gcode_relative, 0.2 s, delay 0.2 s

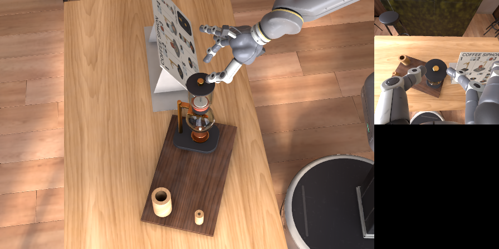R 651 -1 406, 70 7 -71, 10 -99 0, 49, tips 0 -37 176, 30 124 157, 0 35 178, -30 124 157. Camera 666 989 1648, 3 -54 -84, -100 -4 -1

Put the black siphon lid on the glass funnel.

G91 G1 X-3.8 Y-0.6 Z18.3 A0.0 B0.0 C0.0 S49.5
